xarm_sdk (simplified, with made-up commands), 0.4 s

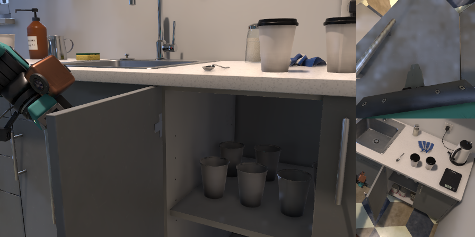R 669 -22 771, 22 -67 -70, 61 66 -44, 0. Camera 213 -485 972, 85 47 -21, 48 -88 -1
arm.set_servo_cartesian([669.0, -22.3, 770.7, -148.2, 34.2, 156.2])
arm.set_gripper_position(0)

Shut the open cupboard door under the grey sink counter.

arm.set_servo_cartesian([675.7, -43.5, 713.2, -144.2, 40.5, 155.4])
arm.set_gripper_position(1)
